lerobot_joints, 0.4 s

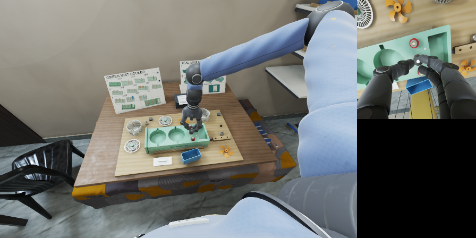R joints 107 46 -125 122 -65 -2 -80, 622 -265 938, 0 0 -100, -47 -88 0, 9, tips 0 -16 177, 15 15 178, -15 15 178. Torso joints 779. Base. Head -18 47. Camera 133 -31 1595, 65 -20 -73, -30 -95 0
{"j1.pos": 106.6, "j2.pos": 45.9, "j3.pos": -124.9, "j4.pos": 121.9, "j5.pos": -65.0, "j6.pos": -2.2, "j7.pos": -80.1, "grip.pos": 6, "thumb_x.pos": 0.0, "thumb_y.pos": -16.3, "thumb_z.pos": 176.8, "index_x.pos": 15.2, "index_y.pos": 14.8, "index_z.pos": 178.3, "middle_x.pos": -15.2, "middle_y.pos": 15.0, "middle_z.pos": 178.4, "t1.pos": 779.3, "forward.pos": 0.0, "left.pos": 0.0, "turn_left.pos": 0.0, "pan.pos": -17.6, "tilt.pos": 46.7}

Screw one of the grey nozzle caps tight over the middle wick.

{"j1.pos": 108.1, "j2.pos": 45.5, "j3.pos": -126.8, "j4.pos": 122.3, "j5.pos": -63.5, "j6.pos": -1.8, "j7.pos": -117.9, "grip.pos": 6, "thumb_x.pos": 0.0, "thumb_y.pos": -16.2, "thumb_z.pos": 176.6, "index_x.pos": 15.2, "index_y.pos": 15.0, "index_z.pos": 178.0, "middle_x.pos": -15.2, "middle_y.pos": 15.0, "middle_z.pos": 178.4, "t1.pos": 777.7, "forward.pos": 0.0, "left.pos": 0.0, "turn_left.pos": 0.0, "pan.pos": -17.6, "tilt.pos": 46.7}
